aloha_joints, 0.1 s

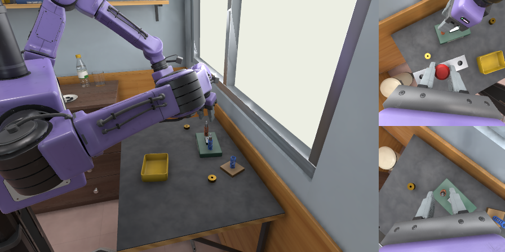R joints 101 2 69 62 80 70 11, 628 64 116, 30 17 -94, 49 -87 0, 38. L joints 154 12 8 107 16 -41 132, 532 181 187, 22 -30 -93, -82 -58 0, 33. Torso joints 716. Base. Camera 143 -639 558, 43 75 -50, 86 -50 -2
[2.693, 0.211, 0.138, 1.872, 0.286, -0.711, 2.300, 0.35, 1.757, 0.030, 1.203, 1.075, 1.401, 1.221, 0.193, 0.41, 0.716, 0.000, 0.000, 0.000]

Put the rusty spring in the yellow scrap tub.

[2.695, 0.212, 0.138, 1.872, 0.286, -0.712, 2.300, 0.24, 1.736, 0.025, 1.197, 1.068, 1.393, 1.202, 0.202, 0.41, 0.716, 0.000, 0.000, 0.000]
